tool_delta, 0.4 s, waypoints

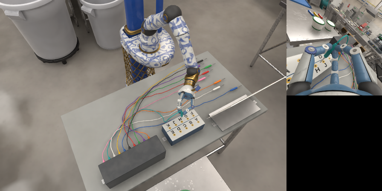R 165 934 528, -34 17 -92, -94 -4 34, 6, tips 0 -15 146, 7 6 144, -6 6 143. Base. Camera 2007, -3 83 56, 100 4 0

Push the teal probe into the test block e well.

R496505571505518491502t500525485i492480489m505481491 B500500500
